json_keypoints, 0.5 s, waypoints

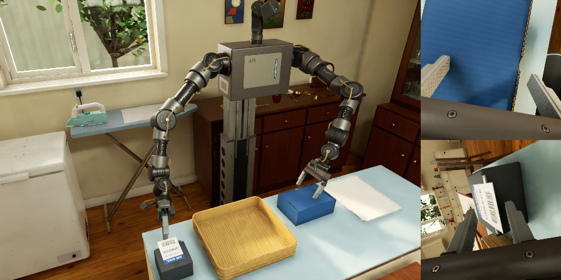R 578 -660 911, 88 -18 -43, -44 -1 -90, 40. L 551 35 913, 3 -50 -86, -100 -3 -2, 109. Base. Camera 1467 -809 1795, -83 32 -47, 37 93 -1
{"right": {"points": [471.9, -638.0, 962.9, 591.2, -659.8, 938.2, 564.8, -660.5, 884.3]}, "left": {"points": [546.9, 95.2, 1017.1, 486.4, 33.4, 911.9, 614.9, 36.8, 914.7]}, "base": [0.0, 0.0, 0.000]}

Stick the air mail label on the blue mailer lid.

{"right": {"points": [488.2, -636.7, 962.9, 607.4, -659.0, 938.1, 580.9, -659.6, 884.2]}, "left": {"points": [547.3, 95.9, 1013.1, 484.6, 34.5, 909.2, 612.4, 37.6, 909.0]}, "base": [0.1, 0.0, 0.000]}
